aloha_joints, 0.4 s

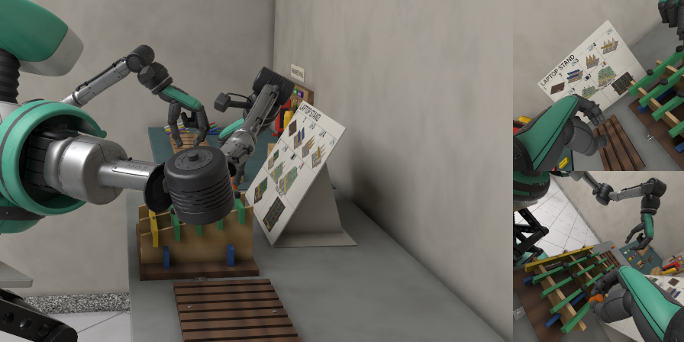R joints 94 81 -58 109 124 -86 -48, 442 -279 173, 1 0 -100, 17 99 0, 7, tips 16 36 124, 23 57 125, 6 60 125, -10 41 57, -22 41 52. L joints 93 28 -53 100 67 -86 23, 564 6 188, 2 -4 -100, -77 63 -4, 23, tips 15 -28 125, 24 -66 125, 7 -66 125, -10 -40 66, -21 -39 60. Torso joints 146. Base. Camera -560 -1322 531, 70 68 -23, 70 -71 3
[1.616, 0.487, -0.931, 1.739, 1.177, -1.494, 0.405, 0.24, 0.015, -0.028, 0.125, 0.024, -0.066, 0.125, 0.007, -0.066, 0.125, -0.010, -0.040, 0.066, -0.021, -0.039, 0.060, 1.647, 1.414, -1.020, 1.905, 2.158, -1.495, -0.829, 0.07, 0.016, 0.036, 0.124, 0.023, 0.057, 0.125, 0.006, 0.060, 0.125, -0.010, 0.041, 0.057, -0.022, 0.041, 0.052, 0.146, 0.000, 0.000, 0.000]

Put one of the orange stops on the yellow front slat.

[1.617, 0.487, -0.931, 1.739, 1.176, -1.493, 0.405, 0.23, 0.014, -0.028, 0.124, 0.024, -0.066, 0.126, 0.007, -0.066, 0.125, -0.010, -0.040, 0.065, -0.021, -0.039, 0.060, 1.608, 1.489, -0.985, 2.267, 2.239, -1.380, -0.742, 0.00, 0.017, 0.047, 0.121, 0.022, 0.051, 0.123, 0.006, 0.054, 0.123, -0.011, 0.043, 0.056, -0.022, 0.042, 0.051, 0.146, 0.000, 0.000, 0.000]
